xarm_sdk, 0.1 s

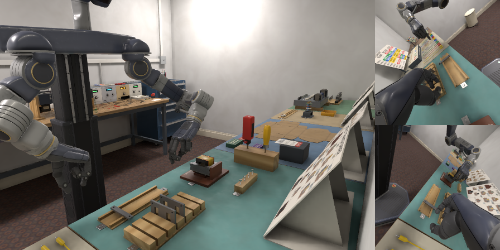R 332 -253 162, 0 4 -100, 0 100 4, 15, tips 15 26 124, 16 68 126, 6 44 74, -10 40 66, -21 39 59. L 395 114 130, 4 -8 -100, 1 100 -8, 9, tips 19 -56 117, 21 -87 126, 4 -72 113, -9 -33 67, -20 -34 62. Base. Camera 934 -541 479, -59 77 -25, 79 61 -2
right.set_servo_cartesian([331.9, -253.2, 162.4, 177.6, 0.0, 179.8])
right.set_gripper_position(136)
right.move_thumb(15.1, 25.6, 124.2)
right.move_index(15.5, 68.0, 125.9)
right.move_middle(6.1, 43.9, 74.4)
right.move_ring(-9.6, 39.6, 66.2)
right.move_little(-21.2, 39.0, 59.5)
left.set_servo_cartesian([395.2, 114.1, 130.4, -175.2, 2.3, 179.7])
left.set_gripper_position(77)
left.move_thumb(18.8, -56.0, 117.1)
left.move_index(20.8, -87.1, 125.5)
left.move_middle(4.4, -72.3, 112.8)
left.move_ring(-9.3, -33.2, 67.3)
left.move_little(-19.6, -33.8, 61.8)
base.move(0.0, 0.0, 0.0)

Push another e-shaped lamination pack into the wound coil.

right.set_servo_cartesian([331.8, -253.2, 162.5, 177.5, 0.0, 179.8])
right.set_gripper_position(134)
right.move_thumb(15.3, 25.7, 124.5)
right.move_index(15.3, 67.7, 125.8)
right.move_middle(5.9, 43.7, 75.0)
right.move_ring(-9.7, 39.7, 66.2)
right.move_little(-21.3, 38.6, 60.1)
left.set_servo_cartesian([423.4, 68.7, 130.1, -168.1, 2.0, 180.0])
left.set_gripper_position(87)
left.move_thumb(18.5, -56.2, 116.7)
left.move_index(20.7, -87.0, 125.5)
left.move_middle(4.4, -75.3, 115.8)
left.move_ring(-9.6, -33.3, 66.7)
left.move_little(-18.2, -33.6, 61.7)
base.move(0.1, 0.0, 0.0)
